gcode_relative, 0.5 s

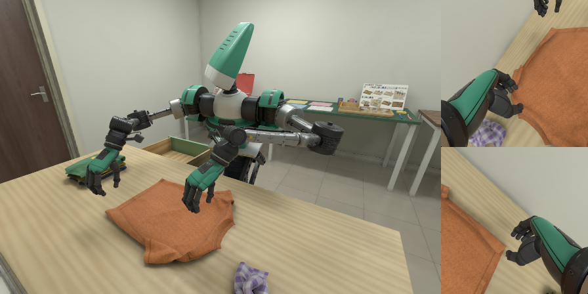R 639 -206 889, 1 0 -100, 100 -3 1, 35, tips 15 22 124, 21 72 126, 4 72 126, -12 73 121, -28 74 109. L 584 128 906, 0 0 -100, -83 56 0, 36, tips 15 -22 125, 21 -72 126, 4 -72 125, -13 -73 121, -27 -74 110. Base. Camera 1002 401 1286, -83 -41 -38, -44 90 -1

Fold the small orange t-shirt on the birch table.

T1 G91 G1 X0.0 Y0.0 Z0.0 A0.0 B0.0 C0.0 S35.2
T2 G91 G1 X0.0 Y0.0 Z0.0 A0.0 B0.0 C0.0 S35.8
M100 (base) 1.7 -11.1 -6.3
